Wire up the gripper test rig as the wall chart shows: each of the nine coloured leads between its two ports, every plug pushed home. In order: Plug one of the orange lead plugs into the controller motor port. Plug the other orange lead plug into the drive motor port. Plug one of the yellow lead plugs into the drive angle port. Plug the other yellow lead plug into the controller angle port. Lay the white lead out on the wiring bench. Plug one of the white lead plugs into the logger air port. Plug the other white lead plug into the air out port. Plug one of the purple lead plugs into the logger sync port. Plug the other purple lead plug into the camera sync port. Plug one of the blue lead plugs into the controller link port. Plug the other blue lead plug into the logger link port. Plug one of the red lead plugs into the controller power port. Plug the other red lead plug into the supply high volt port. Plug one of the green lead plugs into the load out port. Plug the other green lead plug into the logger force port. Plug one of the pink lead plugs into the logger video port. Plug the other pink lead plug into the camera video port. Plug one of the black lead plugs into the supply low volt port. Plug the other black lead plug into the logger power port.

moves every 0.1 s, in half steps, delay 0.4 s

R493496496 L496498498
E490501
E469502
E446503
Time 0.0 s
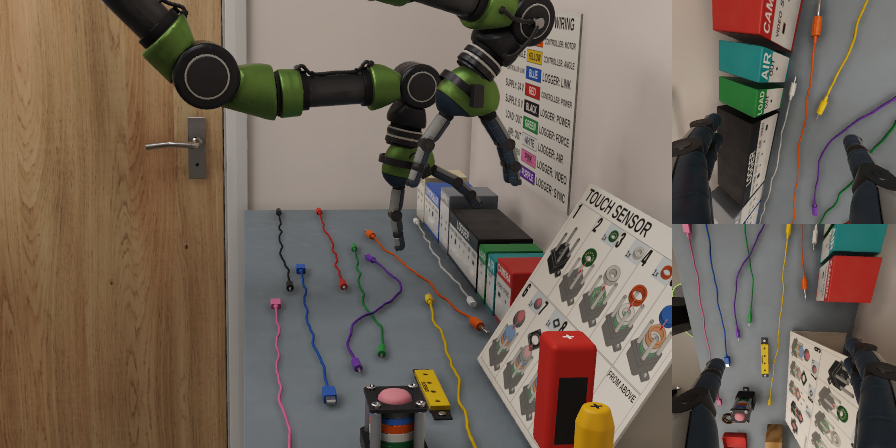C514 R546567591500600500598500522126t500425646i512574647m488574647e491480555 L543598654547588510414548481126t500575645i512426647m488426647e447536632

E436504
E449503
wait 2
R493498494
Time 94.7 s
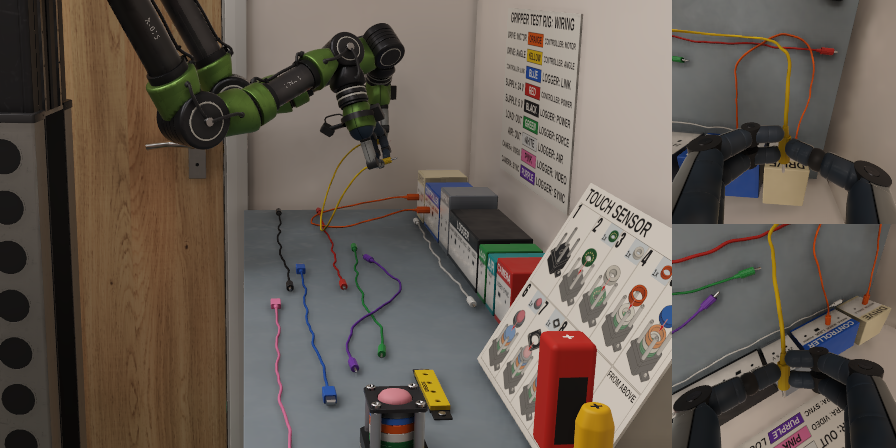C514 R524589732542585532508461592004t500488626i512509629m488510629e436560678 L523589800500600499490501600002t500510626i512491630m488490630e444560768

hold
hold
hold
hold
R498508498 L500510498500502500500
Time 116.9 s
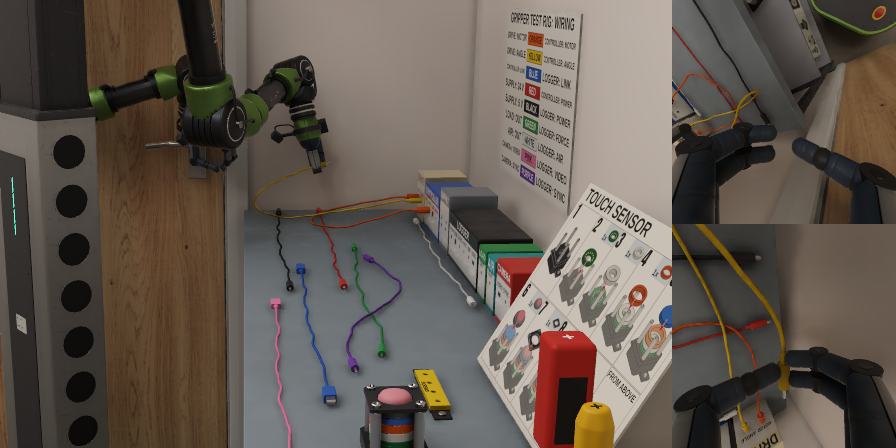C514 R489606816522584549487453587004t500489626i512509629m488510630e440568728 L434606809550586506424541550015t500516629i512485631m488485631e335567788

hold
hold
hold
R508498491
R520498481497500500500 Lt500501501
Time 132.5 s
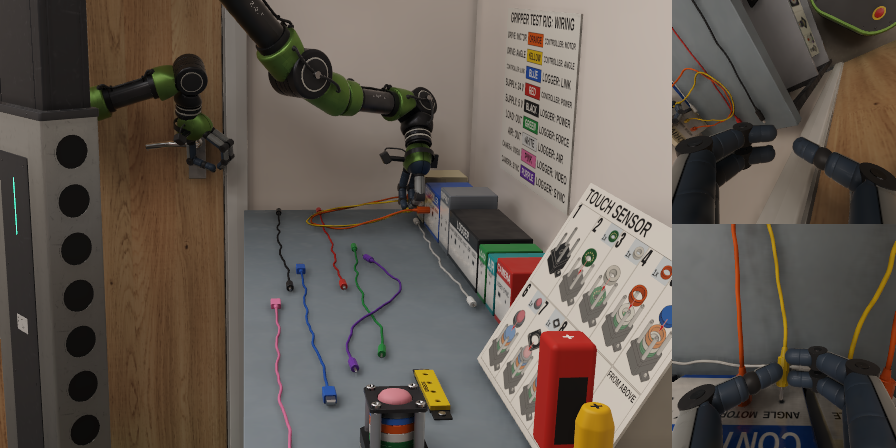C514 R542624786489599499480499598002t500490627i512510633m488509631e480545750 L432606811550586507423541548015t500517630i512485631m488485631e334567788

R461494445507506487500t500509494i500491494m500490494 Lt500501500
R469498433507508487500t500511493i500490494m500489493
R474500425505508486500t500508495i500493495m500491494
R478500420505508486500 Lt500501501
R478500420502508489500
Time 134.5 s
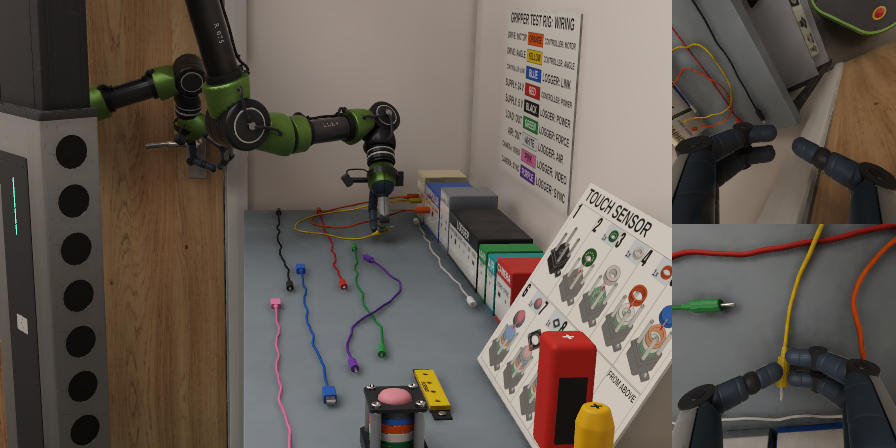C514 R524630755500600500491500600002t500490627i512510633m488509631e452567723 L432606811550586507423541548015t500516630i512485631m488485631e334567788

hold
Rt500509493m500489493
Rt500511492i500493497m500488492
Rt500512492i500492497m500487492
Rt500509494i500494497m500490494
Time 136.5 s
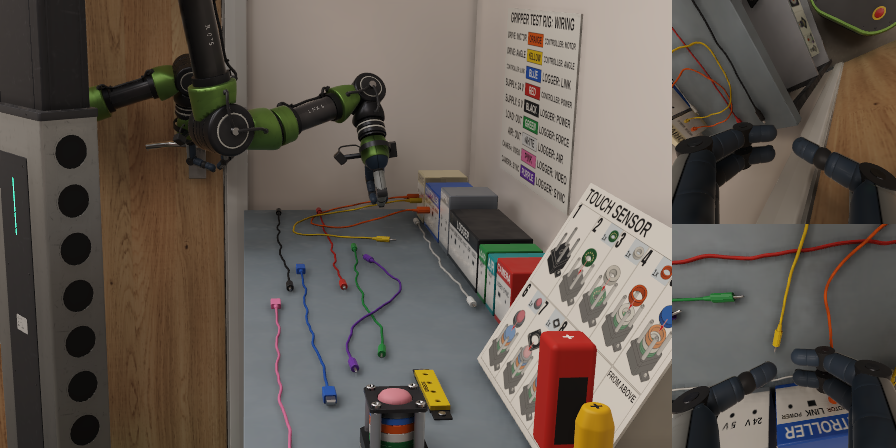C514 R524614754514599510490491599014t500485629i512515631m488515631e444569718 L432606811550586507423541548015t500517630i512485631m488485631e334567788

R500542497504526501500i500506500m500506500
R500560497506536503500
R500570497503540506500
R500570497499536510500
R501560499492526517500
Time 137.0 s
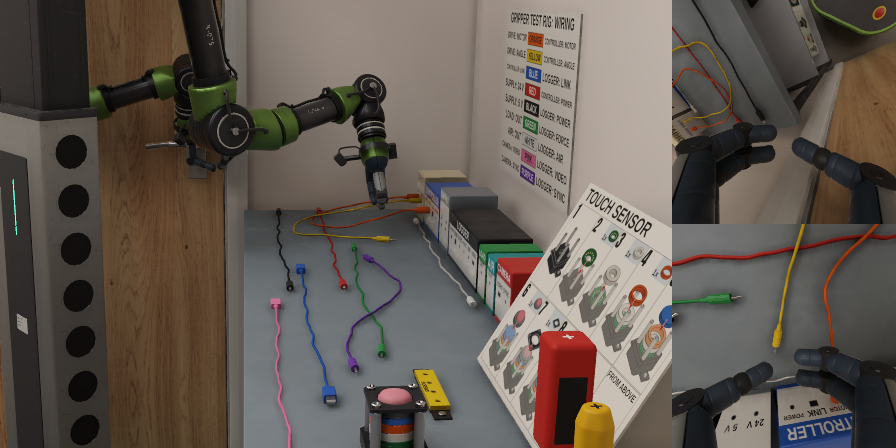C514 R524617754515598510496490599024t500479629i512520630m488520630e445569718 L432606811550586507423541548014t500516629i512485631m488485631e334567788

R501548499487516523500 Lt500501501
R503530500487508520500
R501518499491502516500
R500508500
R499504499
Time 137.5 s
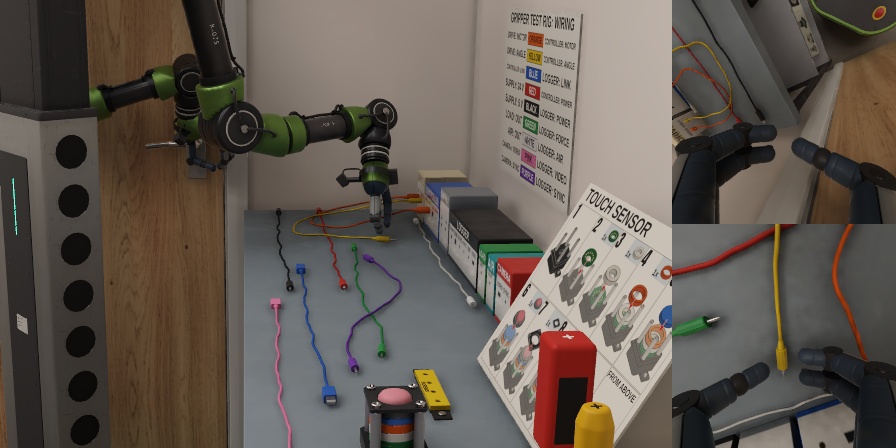C514 R525629754510599507518492598027t500478629i512522631m488522631e449568720 L432606811550586507423541548014t500516629i512485631m488485631e334567788

hold
hold
hold
R496512499t500504500i500496500m500496500
R494524497i500495500m500495500
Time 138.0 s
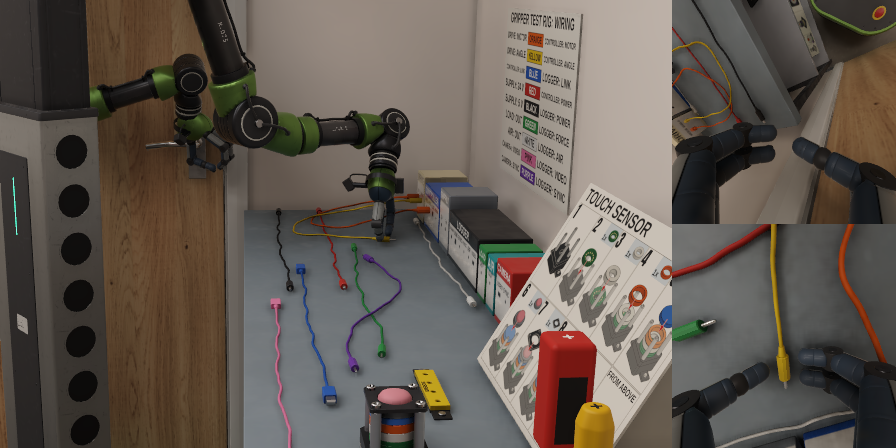C514 R525632754501600501520498598027t500478629i512522631m488522631e455566724 L432606811550586507423541548015t500517630i512485631m488485631e334567788

R494526497t500504501i500495500m500495500
Rt500504501i500495500m500495500
Ri500495500m500495500
Rt500503502i500495500m500495500
Rt500503502i500495500m500495500
Ri500495500m500495500
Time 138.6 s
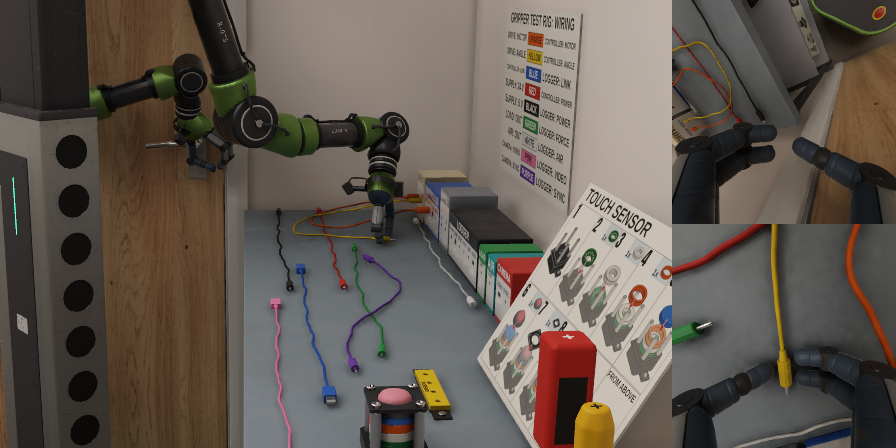C514 R525634754502600501520499598019t500482628i512517631m488518631e455566724 L432606811550586507423541548015t500517630i512485631m488485631e334567788

R497512500t500498502i500500501m500500501
Rt500502499i500497498m500497498
Rt500507496i500494496m500493496
Rt500511494i500491495m500491495
hold
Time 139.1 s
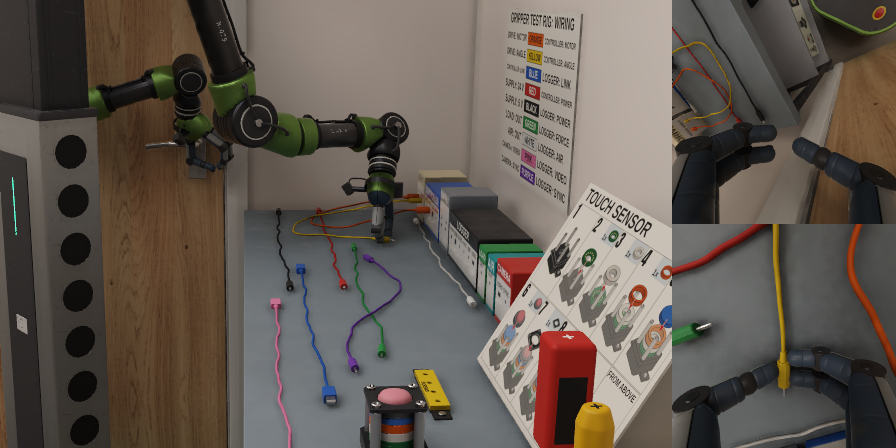C514 R524634754502600501520499598008t500487628i512511630m488511631e456566724 L432606811550586507423541548015t500517630i512485631m488485631e334567788

R497506497501500499500
R497502497503500494500 Lt500500499
R497496497505500491500
R497486497508500486500
R498466496512498481500
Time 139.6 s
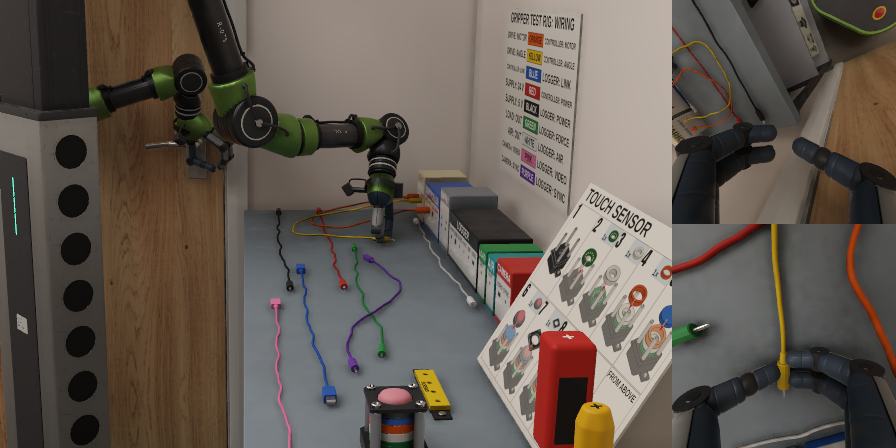C514 R525635754502600501520498598005t500488626i512510628m488510629e456566724 L432606811550586507423541548015t500517630i512485631m488485631e334567788

R500444497514496475500t500510495i500491496m500491496
R501418501519492471500
R502398510518488468500
R501386525517482470500m500490495 Lt500500501
R499384545514478472500
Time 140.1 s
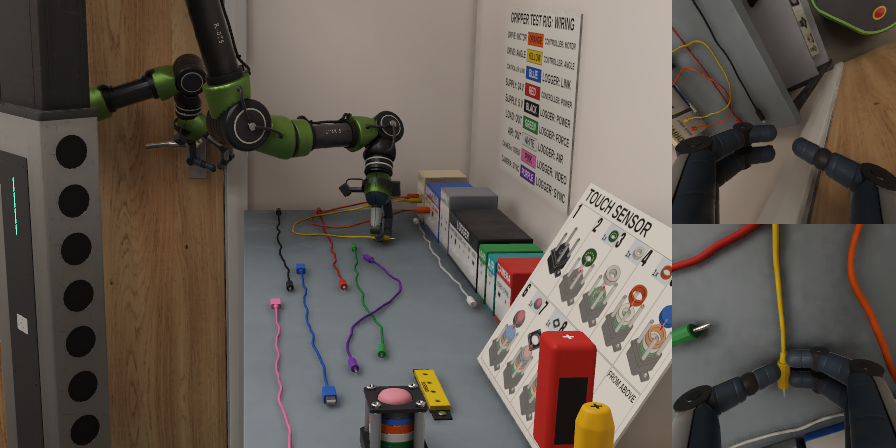C514 R525632754510599506519492598005t500488626i512510629m488510630e449568720 L432606811550586507423541548015t500517629i512485631m488485631e334567788

R499400569512474478500
R498424588508472485500
R503454603498468496500
R508482610490466505500
R517512600484468512500
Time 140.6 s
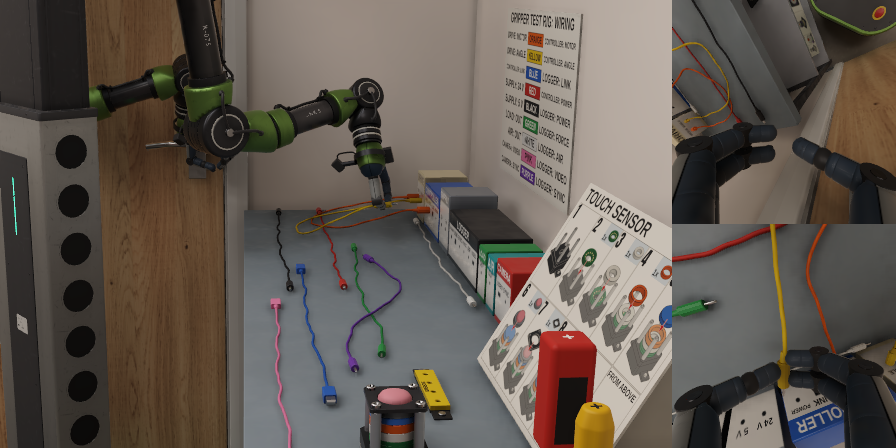C514 R526614757527595518508479597005t500489627i512510630m488510630e442569716 L432606811550586507423541548015t500517630i512485631m488485631e334567788

R525538582478474518500 Lt500500499
R534558558477482519500
R538568535477490522500
R542570519478496521500
R543562512480498519500
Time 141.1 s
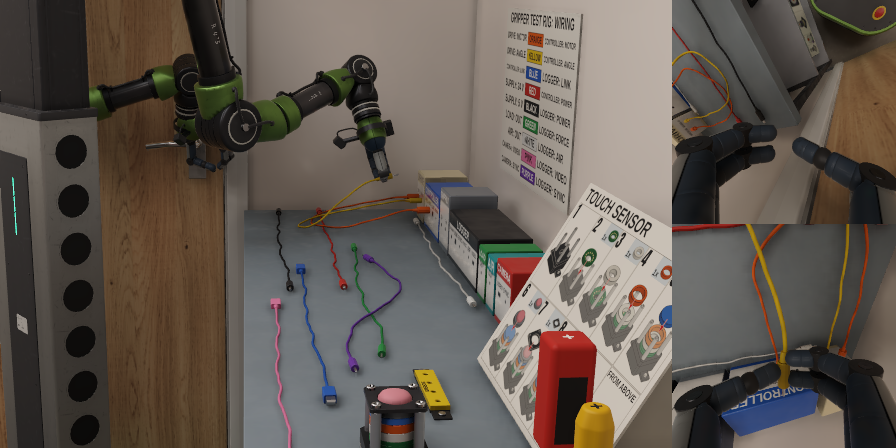C514 R527606777525594522486480597005t500488627i512510630m488510630e449567724 L432606811550586507423541548015t500517630i512485631m488485631e334567788

R540546507482500516500
R536530506486500515500
R526516502491500510500 Lt500500501
R517506499493500507500
R508502500
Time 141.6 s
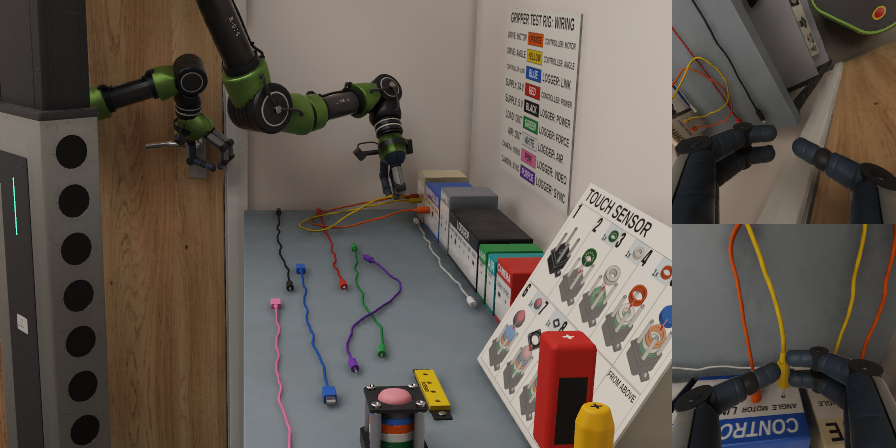C514 R535619785509599509480493598005t500488627i512510630m488510630e463560738 L432606811550586507423541548015t500516629i512485631m488485631e334567788

hold
hold
hold
R499498499
hold
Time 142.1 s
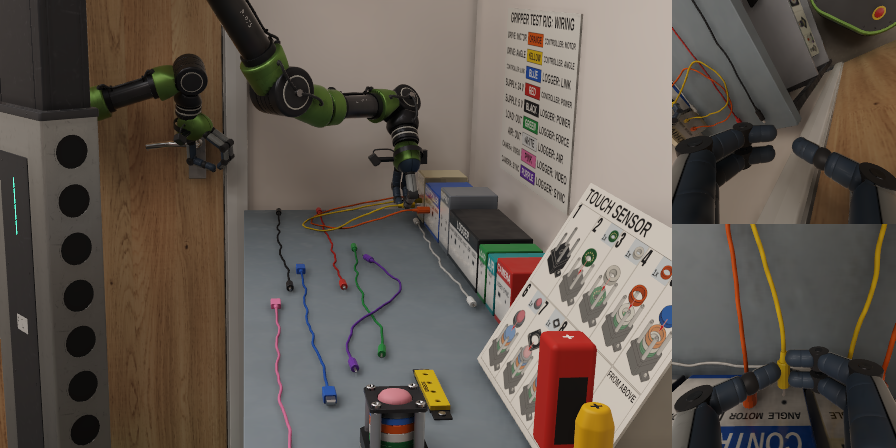C514 R540623785501600501481499598005t500488627i512510630m488510630e472553745 L432606811550586507423541548015t500517630i512485631m488485631e334567788

hold
R499498499
R503498500
R507500501499500501500
R510500501 Lt500500499
R513502501
R513502501499500501500
R513500501
R513498501
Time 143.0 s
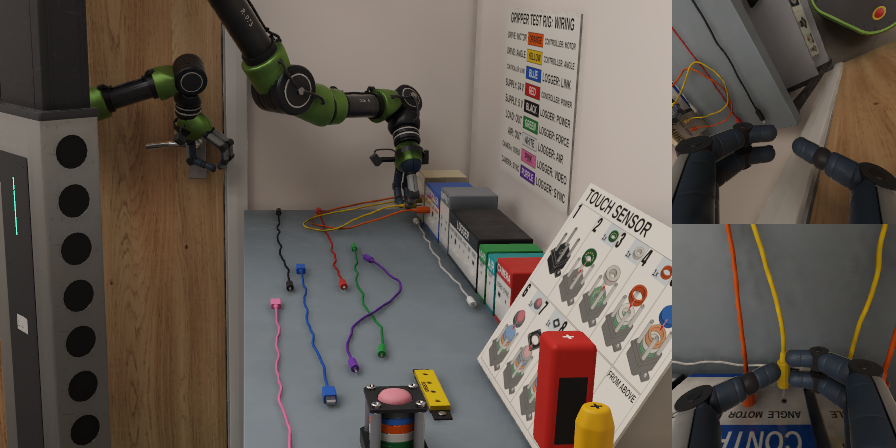C514 R541623786501600501481499598005t500488627i512510630m488510630e473552746 L432606811550586507423541548015t500517630i512485631m488485631e334567788

R514498499
R514496499
R516496501 Lt500500501
R517496499
R518498501
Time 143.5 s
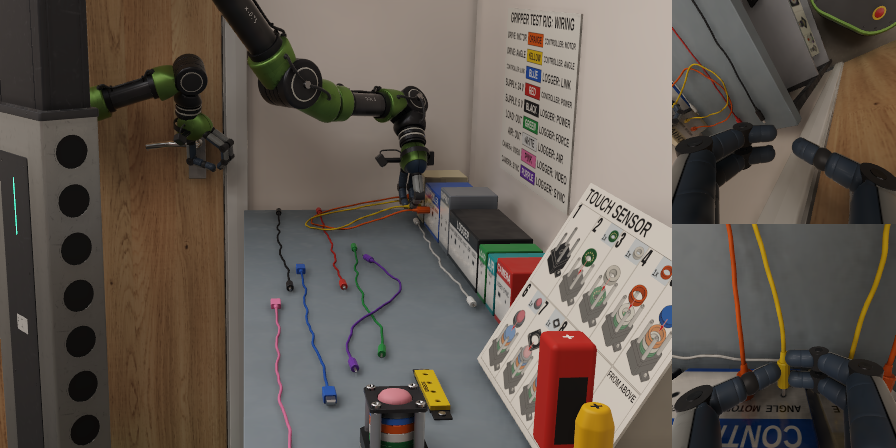C514 R543624786500600500481500598005t500488627i512510630m488510630e476549748 L432606811550586507423541548015t500516629i512485631m488485631e334567788

R518496501
R520496502
R520496502
hold
hold
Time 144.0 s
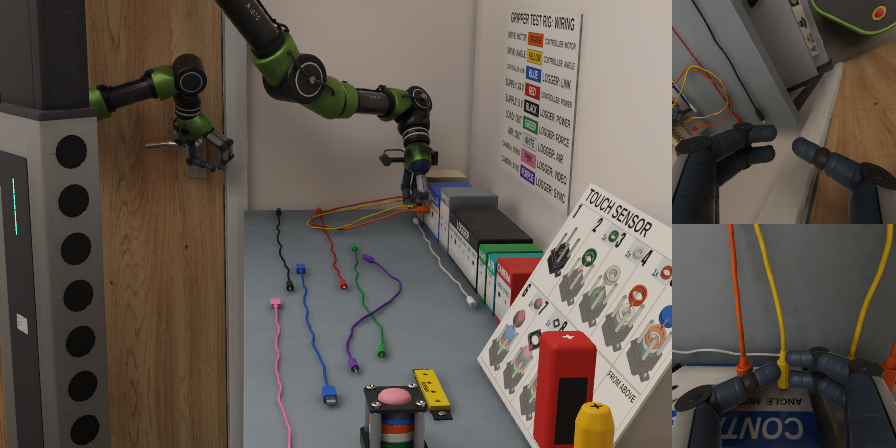C514 R545624786500600500481500598005t500489627i512510630m488510630e478547749 L432606811550586507423541548015t500516630i512485631m488485631e334567788

R511496500
hold
hold
R504498498
R499498499
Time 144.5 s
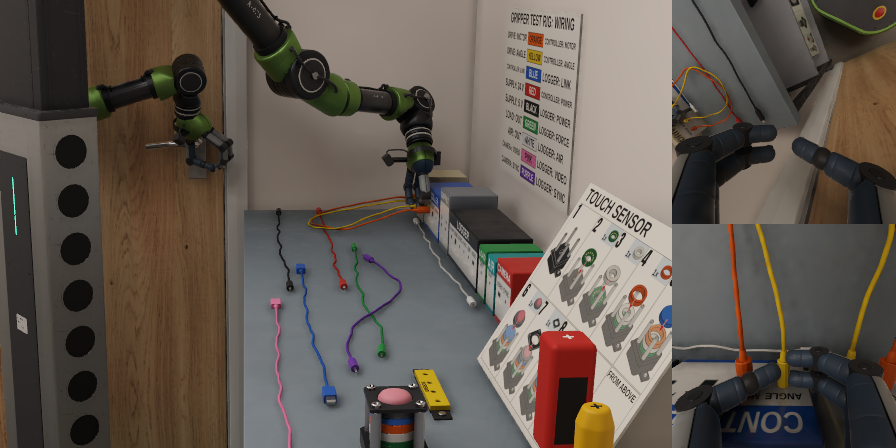C514 R547623786500600500481500598004t500489627i512510630m488510630e480545750 L432606811550586507423541548015t500516630i512485631m488485631e334567788

R494498497 Lt500501499
R494498497
R494498497
R494498497
hold
hold
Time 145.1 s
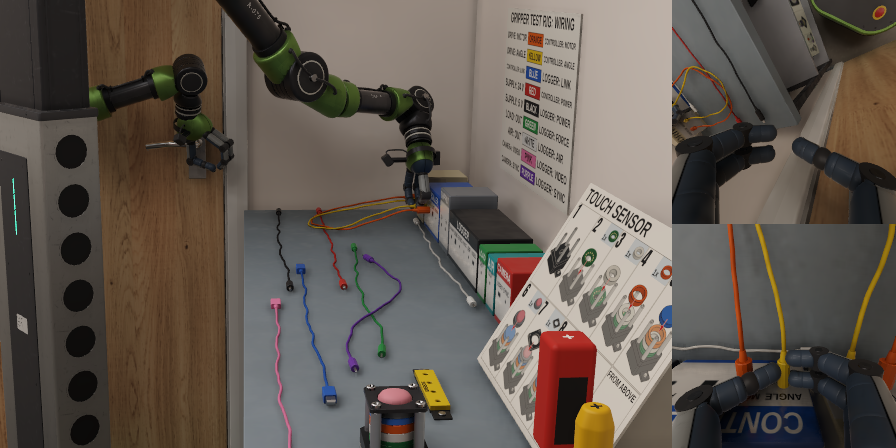C514 R547623786500600500481500598004t500489627i512510630m488510630e479546749 L432606811550586507422541548015t500517629i512485631m488485631e334567788

R494494497t500510494i500490495 L511500500501502501500t500502501i500497500m500497500
R491488498t500507496i500494496m500494496 L528502499503506503500t500503501
R479476497503500497500t500499500i500501499m500501499 L562508500505510507500
R464464494505498494500t500494502i500506500m500506500 L591512502508516510500t500501500
R448458485508494491500t500492503i500508501m500507500 L622516503509520514500
R441456476509490490500m500506501 L642516502508524518500
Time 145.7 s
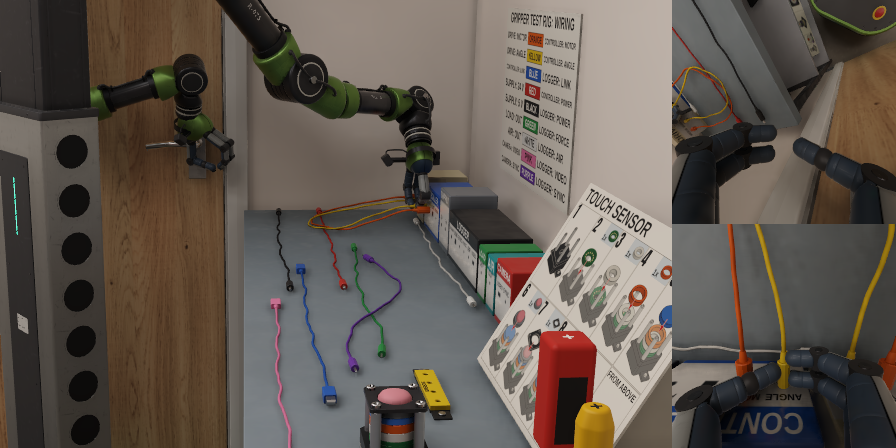C514 R546623786500600500481500598004t500489627i512510630m488510630e478547749 L433606811550586507423541548017t500518629i512484631m488484631e336568788

R443462456505480494500i500503501 L656518504508528524500
R452472440501468499500 L660518503506528529500
R471482419494454503500 L652516503504528531500
R487492404490444507500 L636512503503524532500
R498496401489442506500 L603508503503520527500
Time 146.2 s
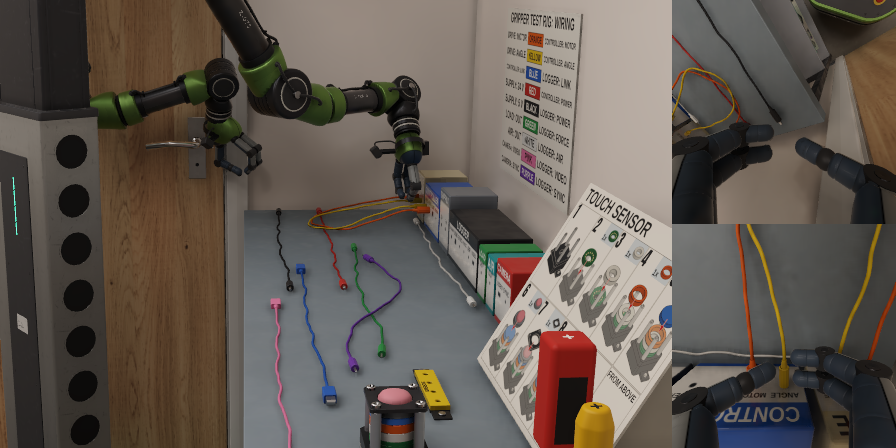C514 R540617785504600504478497598016t500483629i512516630m488516630e469556742 L451609811544589506426533558021t500520630i512482631m488482631e355570790

R503498408490446505500 L572504501501514520500
R502496426494456500500 L538502500
R502496448497468500500
R497496470
L499498501
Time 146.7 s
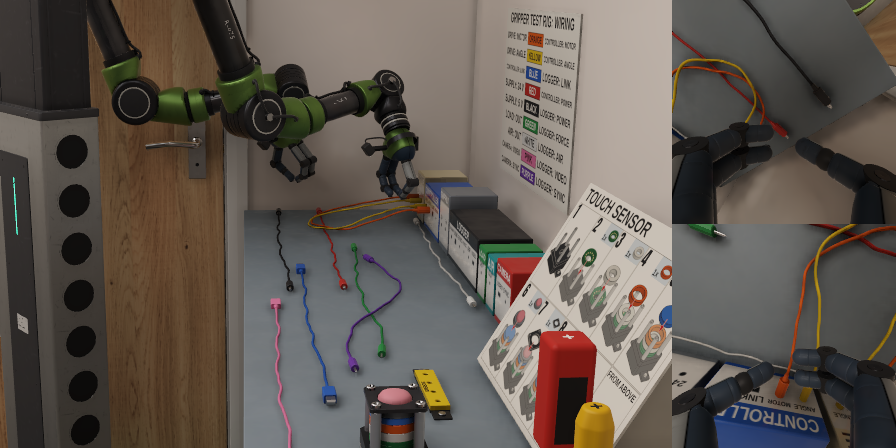C514 R535614768501600502447499585018t500482629i512517631m488517630e456565727 L481613812524597502433515572021t500520630i512482631m488482631e395562793

L499500501500500500500
hold
hold
L497498500
R497498500
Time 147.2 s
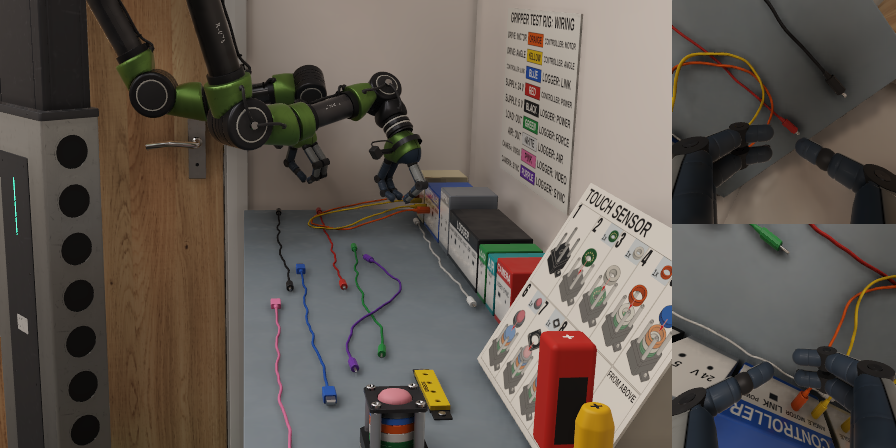C514 R535613759500600500433500574018t500482629i512517631m488517630e452567723 L485614812521598501434513574021t500520630i512482631m488482631e398561793

hold
L496498502
L494498503
hold
hold
R496498502
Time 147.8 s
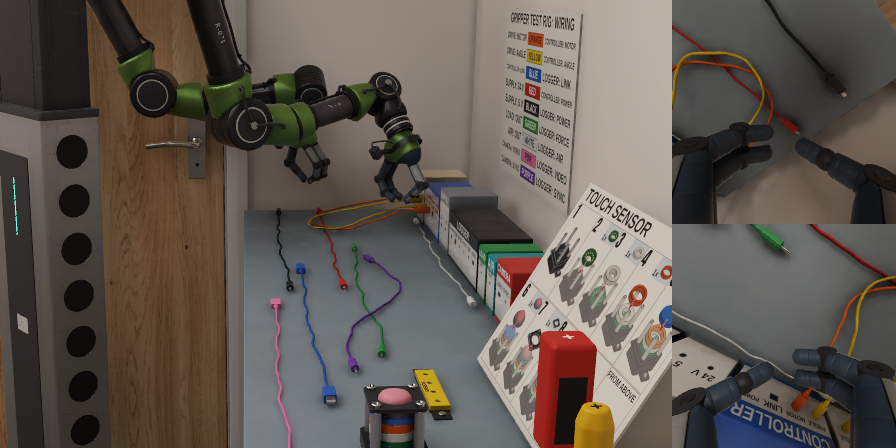C514 R535614759500600500433500574018t500482629i512517631m488517630e452567723 L485614812521598501434513574021t500520630i512482631m488482631e399561793

hold
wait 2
B499499496
B498497483
B496494466
B495491450
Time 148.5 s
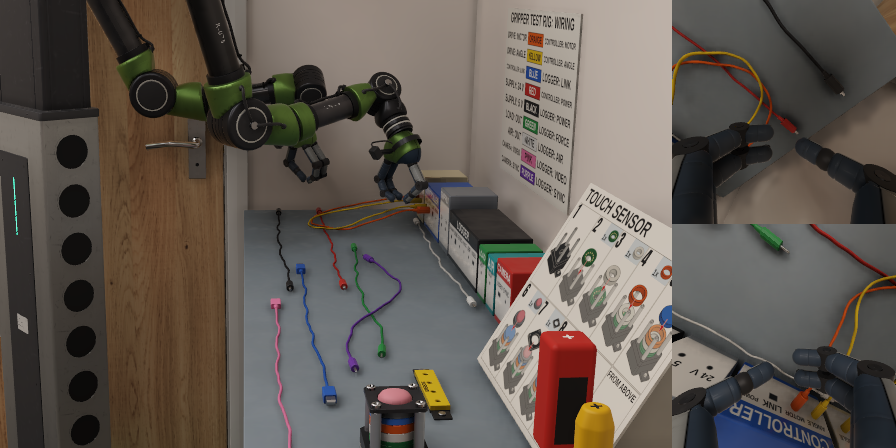C514 R535614759500600500433500574018t500482629i512517631m488517630e452567723 L484614812521598501434513574021t500520630i512482631m488482631e398561793

B494488439
B493487434
B493488436
B494489444
B495492457
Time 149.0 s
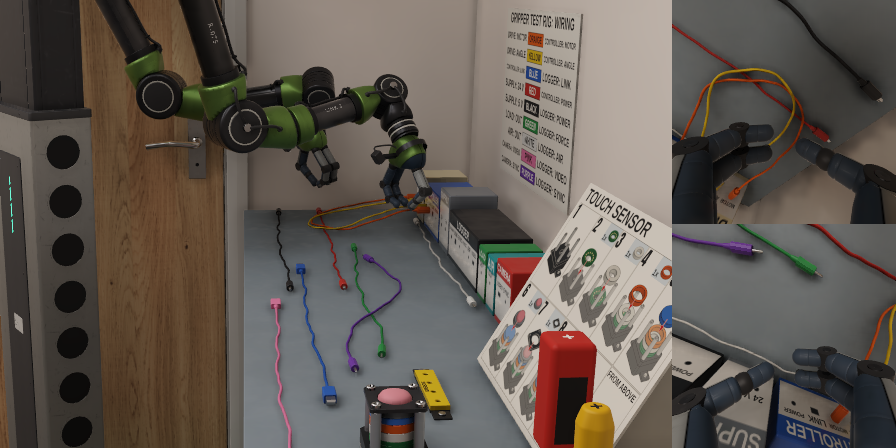C514 R537613739500600500442500581018t500482629i512517631m488517630e451567714 L493614797521598499443513581021t500520630i512482631m488482631e403561788

B497495473
B499498487
R498498504 B500497485
B499494471
B498490453
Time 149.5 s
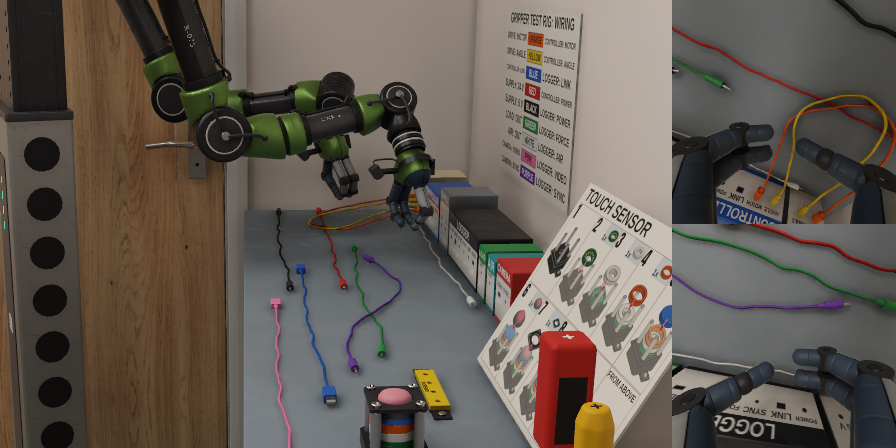C514 R535614699500600501460500592018t500482629i512517631m488517630e445567691 L504613765520598495460513591021t500520630i512482631m488482631e416561774

B497487442
B497485436
B497485436
R498498501500498500500 B497487441
B498490453
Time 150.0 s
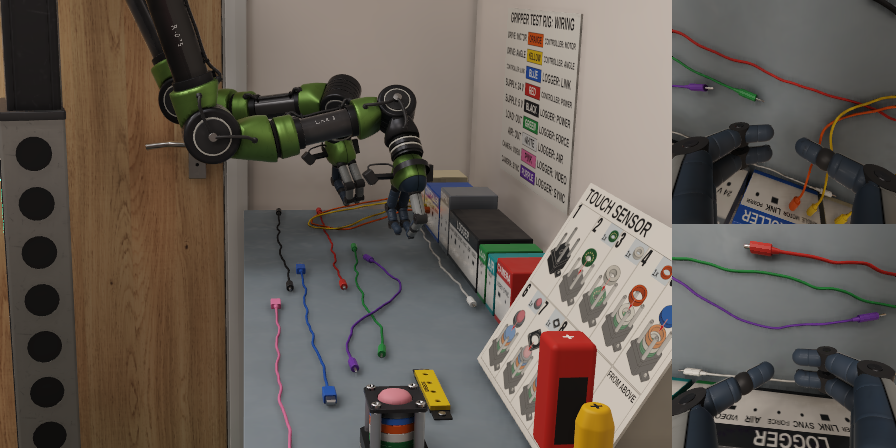C514 R532613681500600500470500595018t500482629i512517631m488517630e443567684 L508614750519598492470513595021t500520630i512482631m488482631e421561769

B499494470
hold
hold
hold
hold
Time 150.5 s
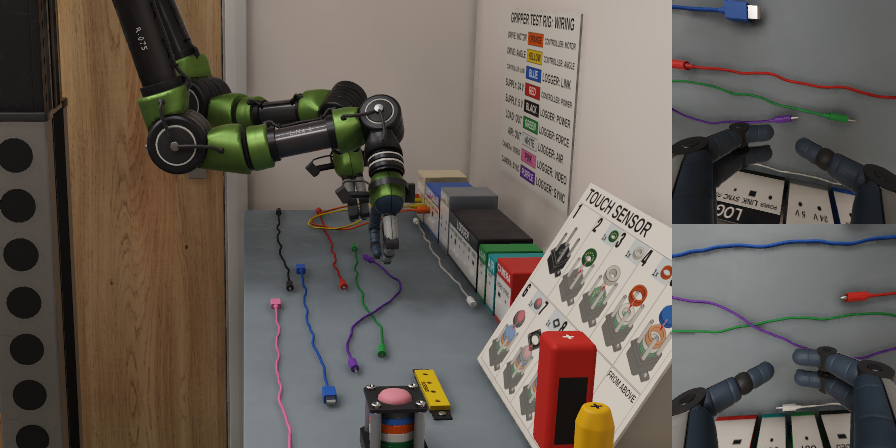C514 R521614642500600501489499599018t500482629i512517631m488517630e433567664 L511613715517598489490513599021t500520630i512482631m488482631e430561752

hold
R498498500 L498498500
R508498503 L505498511502500502500
R523498508 L513498527502500504500
R547498515 L531498551505500509500
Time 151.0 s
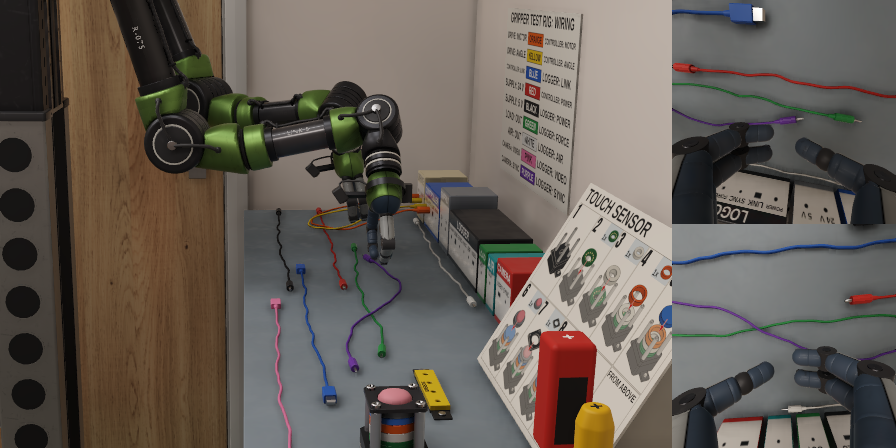C514 R520614642500600500490500600018t500482629i512517631m488517630e432567662 L511614715517598489491513599021t500520630i512482631m488482631e431561751

R568498519 L547500575507500511500
R584498521 L563498597511500515500
R588496521 L571498614512500517500
R575496518 L571496614512500517500
R553496515 L566498607511500515500
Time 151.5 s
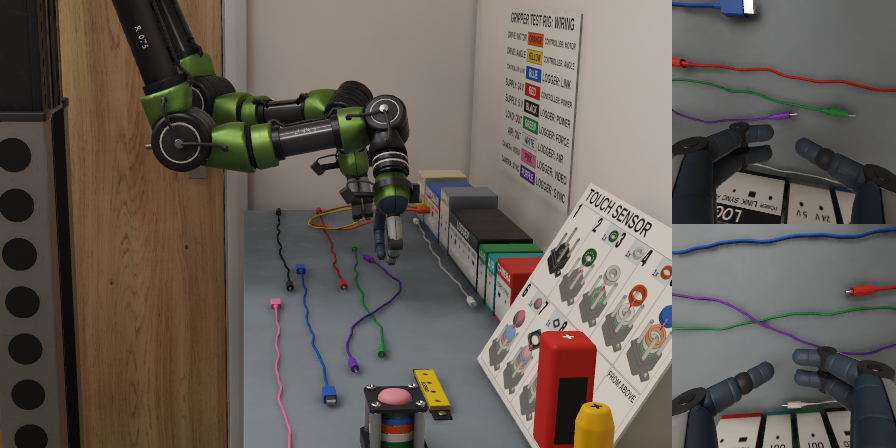C514 R526614643500600500490500600018t500482629i512517631m488517630e438565663 L515613721514599491491510599021t500520630i512482631m488482631e434559751

R529496509 L550498583509500513500
L534496560507500509500
L517496536
hold
hold
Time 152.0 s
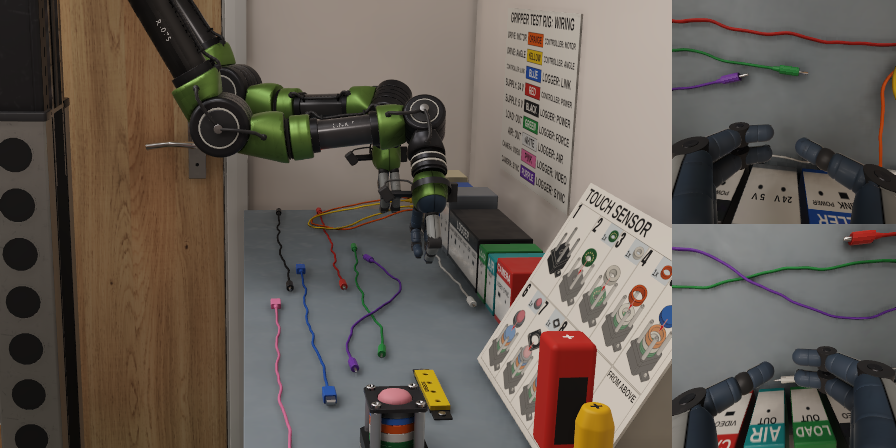C514 R540614646500600500490500600018t500482629i512517631m488517630e450560663 L528614740503600497490503599021t500520630i512482631m488482631e445554754

L500498502
hold
hold
R498498502
hold
hold
